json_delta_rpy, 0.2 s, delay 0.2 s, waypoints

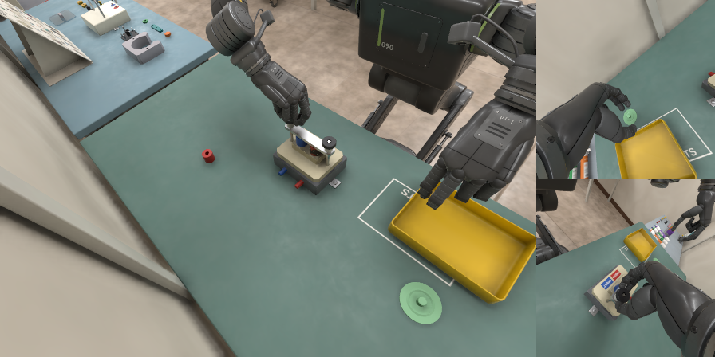R 468 -60 144, 0 0 -100, -28 96 0, 26, tips 16 25 125, 24 64 126, 6 67 126, -10 40 66, -22 39 60. L 482 276 216, 0 0 -100, -100 1 0, 37, tips 15 -21 124, 24 -73 125, 6 -73 125, -10 -40 66, -21 -39 60. Base. Camera 795 286 606, -31 -47 -83, -71 69 -13

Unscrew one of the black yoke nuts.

{"right": {"position": {"x": 1.4, "y": 0.7, "z": -0.2}, "rotation": {"roll": 0.0, "pitch": 0.1, "yaw": 28.0}, "grip": 0.09, "thumb": {"thumb_x": 0.0, "thumb_y": 12.0, "thumb_z": -3.0}, "index": {"index_x": -1.0, "index_y": -4.0, "index_z": -2.0}, "middle": {"middle_x": 0.0, "middle_y": -7.0, "middle_z": -2.0}, "ring": {"ring_x": 0.0, "ring_y": 0.0, "ring_z": -3.0}, "little": {"little_x": 1.0, "little_y": 0.0, "little_z": -3.0}}, "left": {"position": {"x": 0.0, "y": 0.3, "z": 0.4}, "thumb": {"thumb_x": -0.1, "thumb_y": 0.1, "thumb_z": 0.0}, "index": {"index_x": 0.2, "index_y": 0.5, "index_z": 0.2}, "middle": {"middle_x": 0.0, "middle_y": 0.4, "middle_z": 0.2}, "ring": {"ring_x": 0.0, "ring_y": 0.0, "ring_z": 0.1}, "little": {"little_x": 0.6, "little_y": 0.3, "little_z": -0.4}}, "base": {"forward": -0.2, "left": 0.1, "turn_left": 0.0}}
